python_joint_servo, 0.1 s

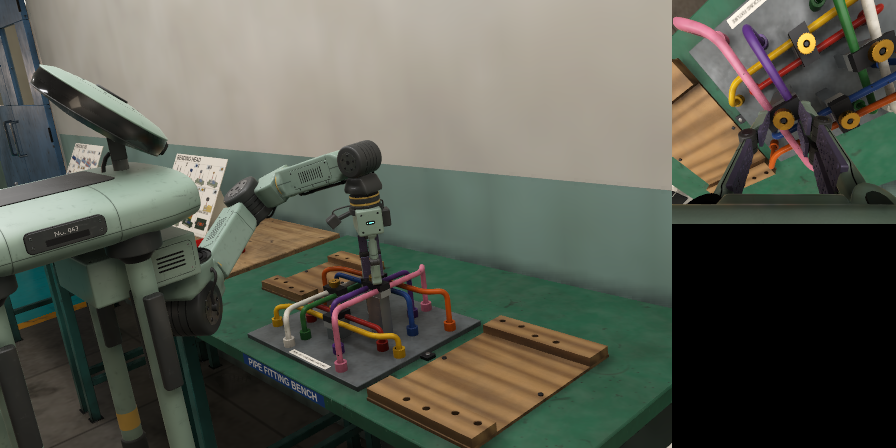R joints -38 108 65 113 62 104 130, 587 -156 153, 0 -1 -100, 53 85 -1, 36. Torso joints 604. Base. Camera -290 -1213 652, 58 77 -27, 77 -62 -13
arm.servo_j([-0.666, 1.885, 1.128, 1.972, 1.090, 1.818, 2.264])
arm.gripper.move(0.036)
torso.move(0.604)
base.move(0.000, 0.000, 0.000)

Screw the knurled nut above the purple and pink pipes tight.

arm.servo_j([-0.668, 1.891, 1.117, 1.963, 1.082, 1.827, 2.268])
